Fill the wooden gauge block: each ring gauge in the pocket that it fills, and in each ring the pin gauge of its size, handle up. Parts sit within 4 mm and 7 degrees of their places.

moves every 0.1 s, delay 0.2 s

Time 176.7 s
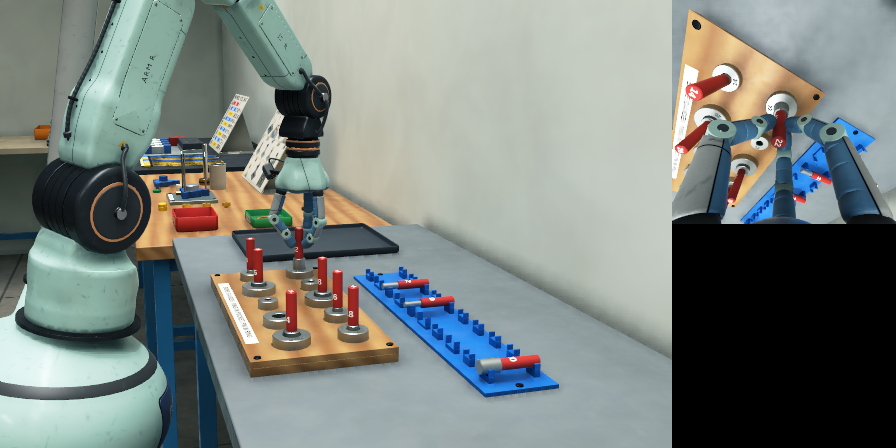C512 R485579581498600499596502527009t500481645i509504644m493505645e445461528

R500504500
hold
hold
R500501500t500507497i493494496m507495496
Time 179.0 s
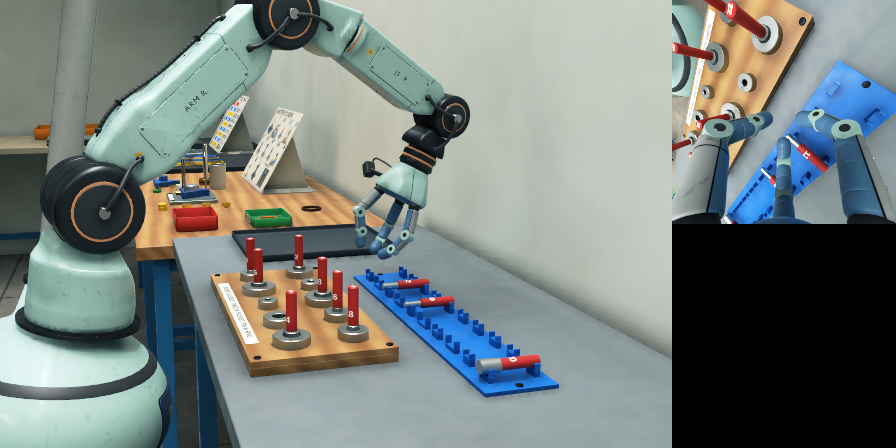C512 R519580570452587487583550524031t500476646i520512647m479512646e481487540

R520510494497500508500
R512506496498500505500
R505503498
hold
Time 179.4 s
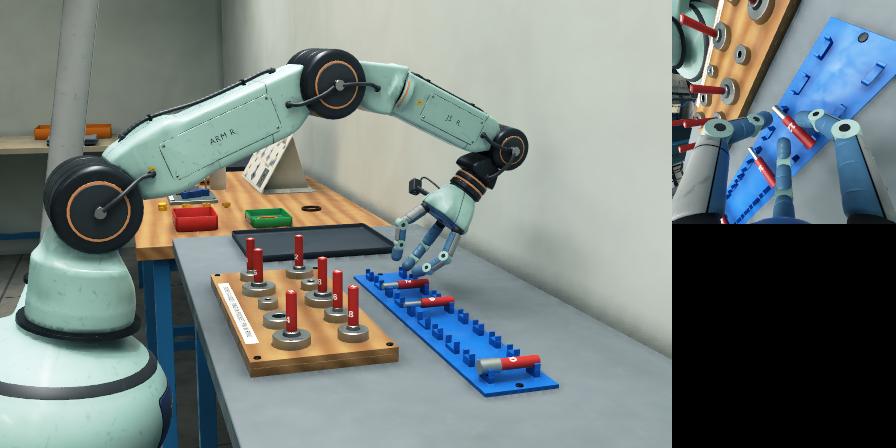C512 R532585565437576483573565520031t500477646i520512647m479512646e496511542

hold
hold
hold
hold
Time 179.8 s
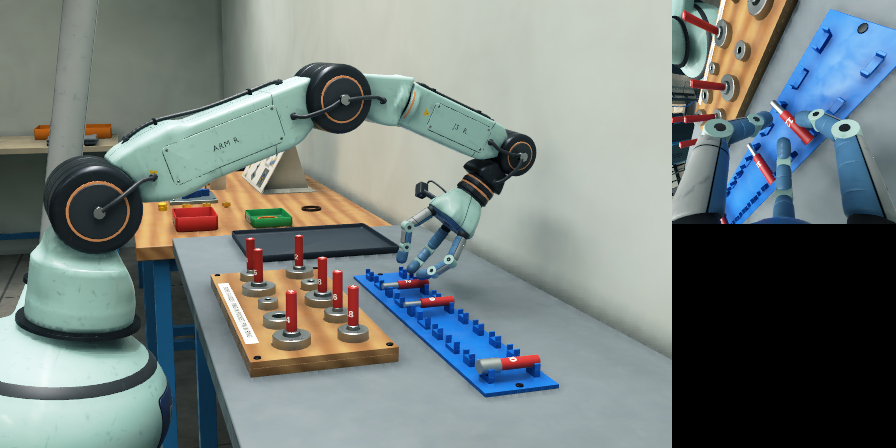C512 R533586565436575482572567520031t500476646i520512647m479512646e497514543

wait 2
R501505499t500501499i498499499m502499499
R501510499t500506498i492496497m507496497
R501513499t500501500i497499499m502499500
R500514499t500505499i493496498m506497498
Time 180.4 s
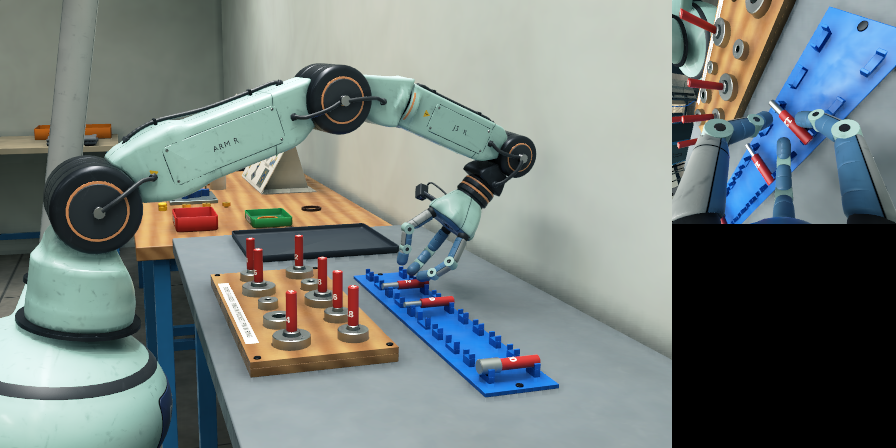C512 R533587565436575482572567520029t500477646i519511646m480511646e497514543

R500513500t500497502i503501502m497502502
R500510500t500498501i504502502m497502502
R500505500
hold
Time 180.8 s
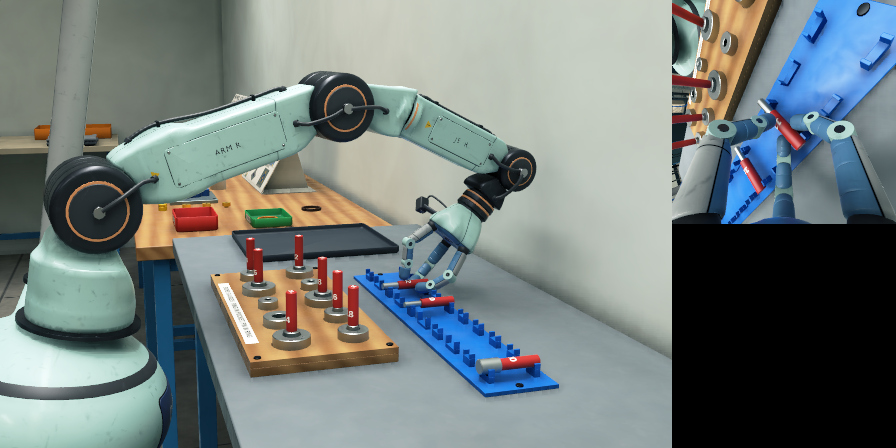C512 R534593564436574482572567520023t500479646i515509645m483510645e498517543

Ri505503501
Ri506503502m497501501
Rt500499501i500499502m502498501
Rt500499500i499498501
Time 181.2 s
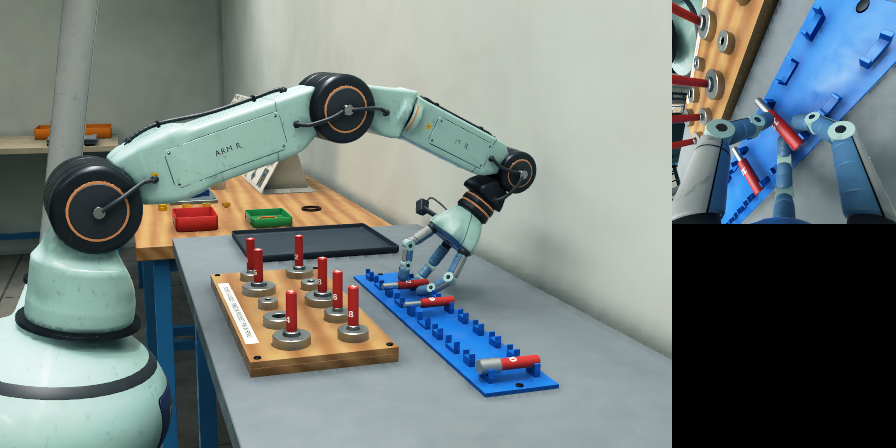C512 R534593564436575482572566520025t500478646i516510646m483510646e498518543

Ri497497500m503497500
Ri495496500m505497500
Rm505497500
R500501500i495497500m505497500
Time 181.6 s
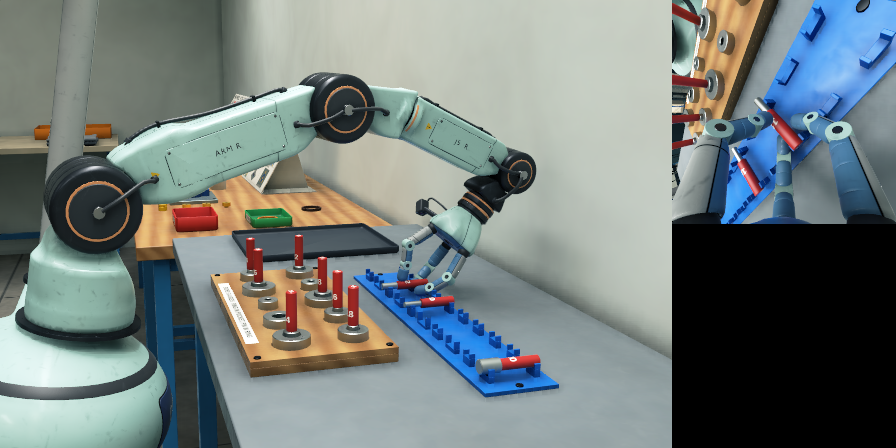C512 R534594564436575482572567520022t500477646i514509647m485508647e498518543

Rt500502499i497498498m503498498
Rt500506498i493497496m506497496
Rt500510496i490495493m510495493
Rt500509497
Ri490494494
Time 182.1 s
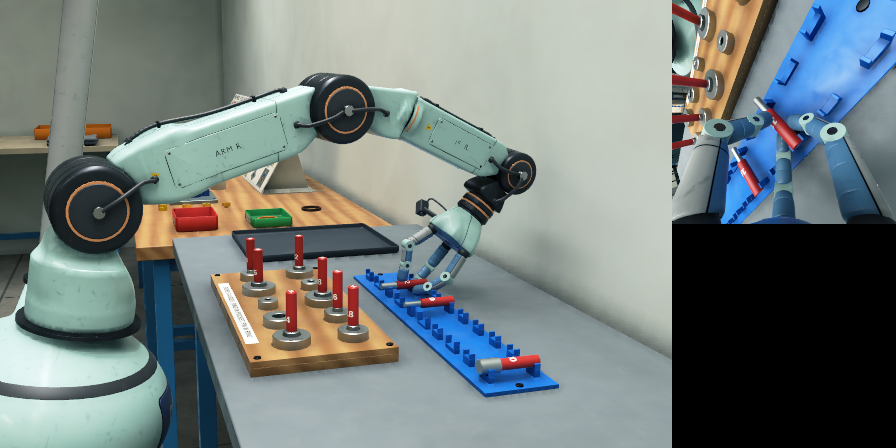C512 R533594564436574482572567520018t500477646i512506647m488506647e498518543

hold
Rm509494495
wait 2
R500496500
R500490500
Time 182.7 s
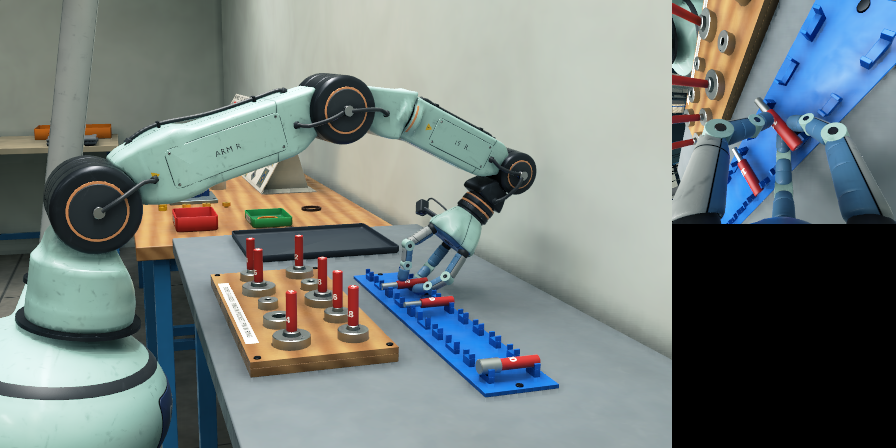C512 R533594564436574482572567520016t500478646i511506646m489506646e499518543

R500483500
R499478500
R495476500501500498500i492497496m510496495
R489475500502500494500i494497497m508497496
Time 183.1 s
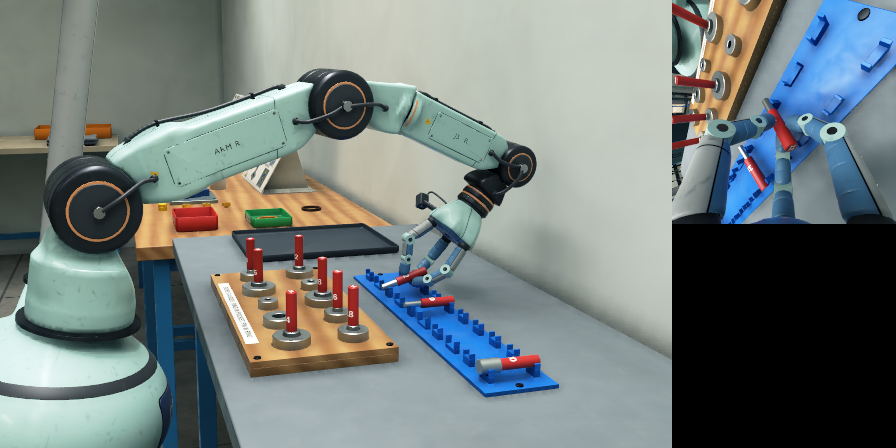C512 R533589564436575482572567520012t500481645i510505645m489505646e498516543

R480480498503500489500
R471485497504500485500
R467489497505500483500
R466491497505500483500
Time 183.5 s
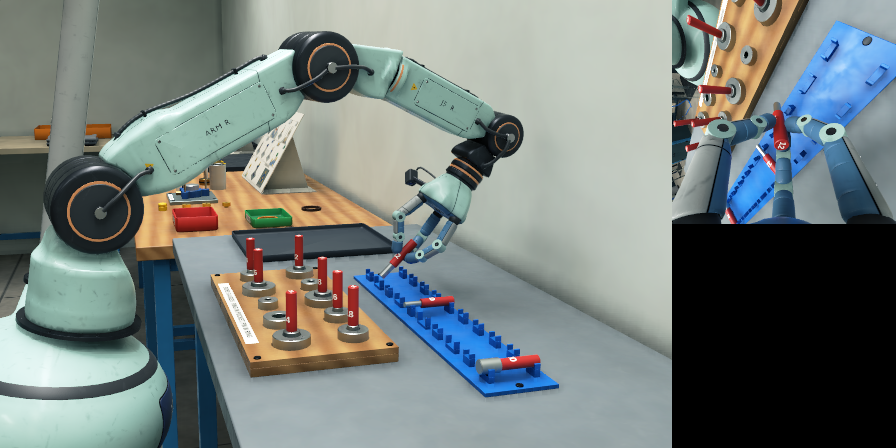C512 R529580564443581484578559522010t500481645i508504645m491505645e490499540

R467493497505500483500
R467494497505499483500
R466494497505500483500
R466495498505500483500
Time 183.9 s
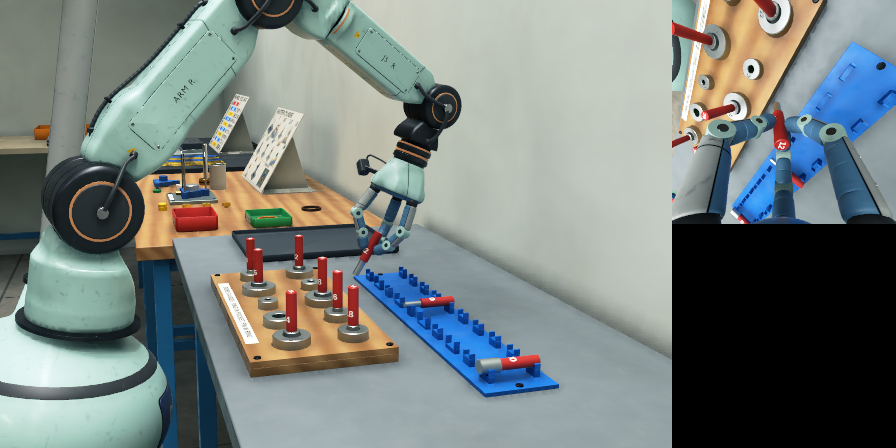C512 R515577563466594491590535525010t500481645i508504645m491505645e470475533

R467495497504500484500
R469494497504500484500
R472495498504500486500
R476496498504500488500
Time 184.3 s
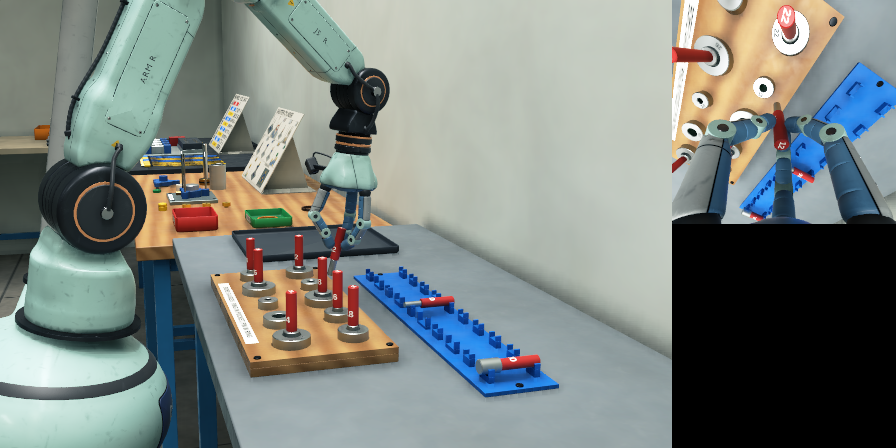C512 R501575562491600497596509527010t500481645i508504645m491505645e449461523

R484497499503500492500
R491498500501500496500
R496499500500500498500
hold
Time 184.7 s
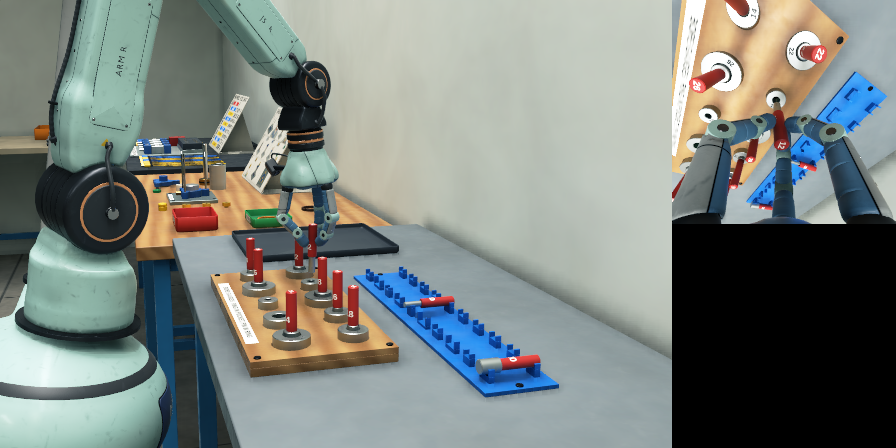C512 R491573561510599503596490527010t500481645i508504645m491505645e435456513

hold
hold
hold
hold
hold
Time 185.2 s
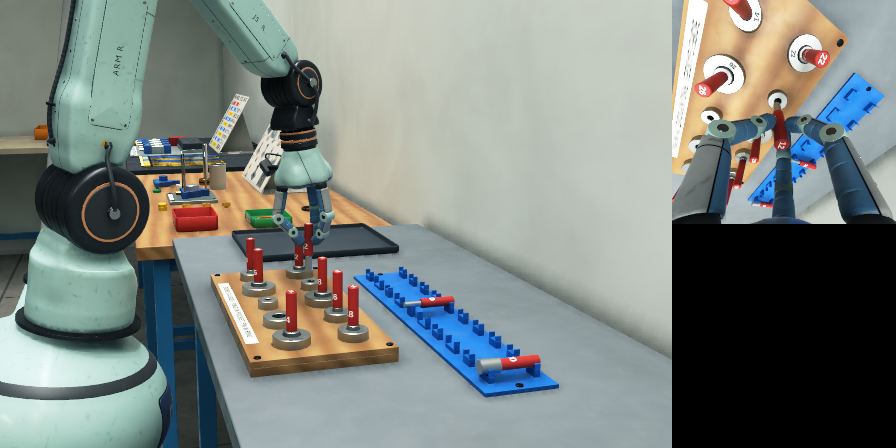C512 R490573561512599503596488527010t500481645i508504645m491505645e433456512

R501503500
R502506500500500499500
R502508500
R501509500500500499500
R500508500500500499500
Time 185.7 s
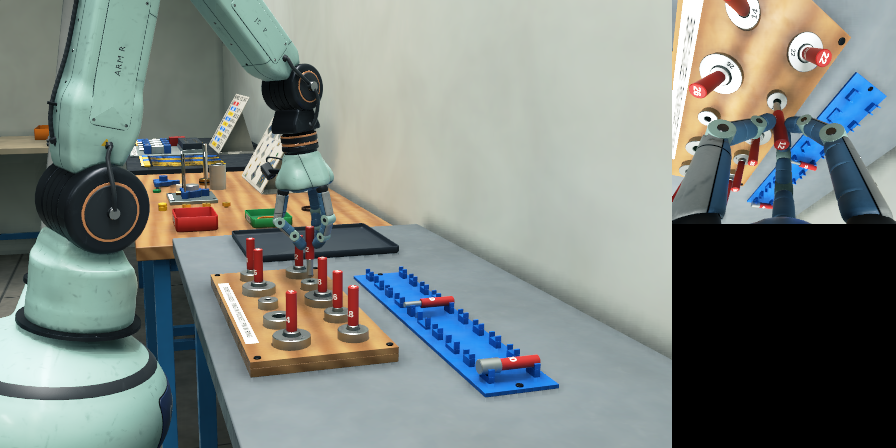C512 R491574561512599503596487527010t500481645i508504645m491505645e434456513

R499508500t500506497i495496497m506496496
R499509500
R500510500
R500509500
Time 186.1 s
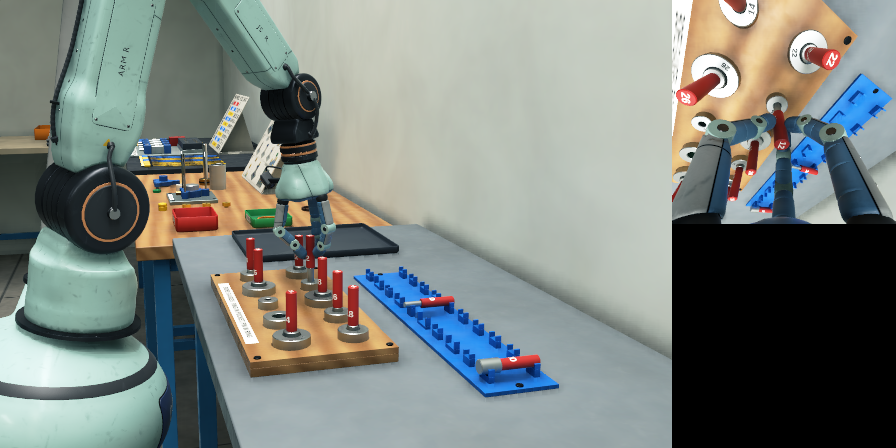C512 R491578561513599503595486527010t500481645i509504645m491504645e436456515

R500508500
R500505500
hold
hold
